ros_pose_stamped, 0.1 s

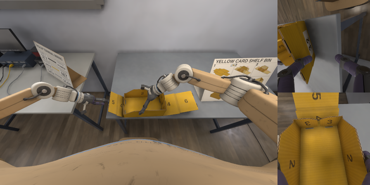R 382 -10 891, 5 57 -82, 100 -9 0, 126, tips 0 -94 132, 0 88 137. L 373 223 863, 17 -64 -75, 12 77 -63, 50, tips 0 33 146, 0 -33 146. Base. Head 0 57. Camera 87 2 1436, 54 0 -84, 0 -100 0
right_pose: {position: {x: 0.3823, y: -0.0103, z: 0.8907}, orientation: {x: -0.703, y: -0.644, z: -0.221, w: 0.205}}
right_gripper: {position: 0.1261}
right_thumb: {thumb_x: 0.0000, thumb_y: -0.0944, thumb_z: 0.1321}
right_index: {index_x: 0.0000, index_y: 0.0880, index_z: 0.1370}
left_pose: {position: {x: 0.3730, y: 0.2233, z: 0.8635}, orientation: {x: 0.027, y: 0.935, z: -0.338, w: 0.101}}
left_gripper: {position: 0.0501}
left_thumb: {thumb_x: 0.0000, thumb_y: 0.0333, thumb_z: 0.1459}
left_index: {index_x: 0.0000, index_y: -0.0334, index_z: 0.1461}
base: {forward: 0.0000, left: 0.0000, turn_left: 0.000}
head: {pan: -0.001, tilt: 0.995}

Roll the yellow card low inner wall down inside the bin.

right_pose: {position: {x: 0.3822, y: -0.0099, z: 0.8897}, orientation: {x: -0.702, y: -0.644, z: -0.222, w: 0.205}}
right_thumb: {thumb_x: 0.0000, thumb_y: -0.0914, thumb_z: 0.1341}
right_index: {index_x: 0.0000, index_y: 0.0854, index_z: 0.1383}
left_pose: {position: {x: 0.3718, y: 0.1910, z: 0.8883}, orientation: {x: 0.018, y: 0.930, z: -0.352, w: 0.104}}
left_thumb: {thumb_x: 0.0000, thumb_y: 0.0335, thumb_z: 0.1460}
left_index: {index_x: 0.0000, index_y: -0.0336, index_z: 0.1461}
base: {forward: 0.0000, left: 0.0001, turn_left: 0.000}
